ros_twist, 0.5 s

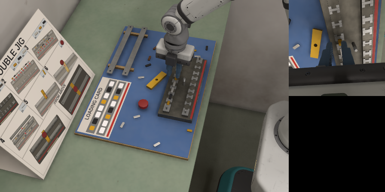R 487 -88 65, 0 0 -100, -100 4 0, 18. Camera 269 738 991, 23 -59 -77, -94 -33 -3

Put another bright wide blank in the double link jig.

twist: {linear: {x: 0.109, y: 0.009, z: -0.002}, angular: {x: 0.00, y: 0.00, z: -0.99}}
gripper: {position: 0.018}
